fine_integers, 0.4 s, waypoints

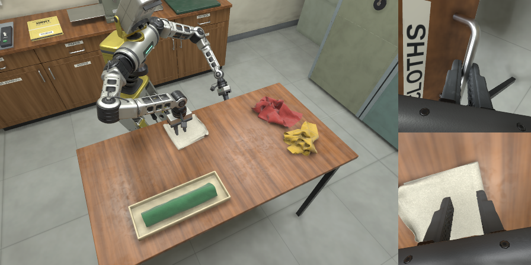R 375 -288 912, 0 0 -100, -69 -73 0, 32. L 528 196 695, 48 -52 -71, -48 52 -71, 10. Base. Camera 692 -1032 1845, -18 62 -76, 96 29 1
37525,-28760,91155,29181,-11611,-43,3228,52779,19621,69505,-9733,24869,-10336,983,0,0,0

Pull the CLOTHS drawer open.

37495,-28759,91155,29179,-11610,-30,3228,41831,31509,69480,-10334,26761,-7146,0,12,8,3
